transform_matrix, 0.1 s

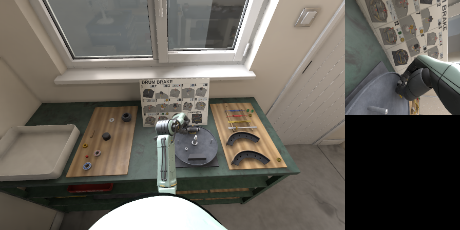R 600 -226 69, -8 -56 -82, 98 -21 5, 6, tips 22 39 148, 21 75 150, 8 54 75, -14 52 67. Base. Head -14 48. Camera 107 -19 778, 65 -17 -74, -25 -97 0
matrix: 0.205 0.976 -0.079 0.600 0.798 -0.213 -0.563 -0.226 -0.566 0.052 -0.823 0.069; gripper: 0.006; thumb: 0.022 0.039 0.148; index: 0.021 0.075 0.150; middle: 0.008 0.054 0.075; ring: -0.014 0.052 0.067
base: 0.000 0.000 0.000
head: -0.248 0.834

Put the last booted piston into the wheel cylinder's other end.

matrix: 0.206 0.975 -0.081 0.598 0.798 -0.215 -0.563 -0.235 -0.567 0.051 -0.822 0.068; gripper: 0.000; thumb: 0.025 0.073 0.133; index: 0.028 0.040 0.134
base: 0.000 0.000 0.001
